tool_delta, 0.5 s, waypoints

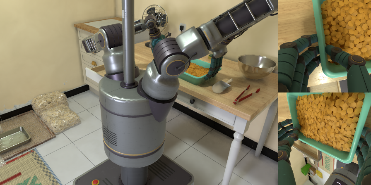R 422 582 1468, -37 80 47, 53 60 -60, 202, tips 0 -118 231, 37 121 232, 0 120 232, -37 119 232. L 212 659 1684, 38 90 21, 52 -2 -85, 0, tips 0 15 230, 37 -26 238, 0 -10 235, -37 -3 233. Camera 1491, 0 49 87, 100 0 0

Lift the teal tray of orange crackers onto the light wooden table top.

R500494503504501501494t500500500i500489504m500490504r500491503 L499507504500502502500t500485493i500520492m500516494r500509496
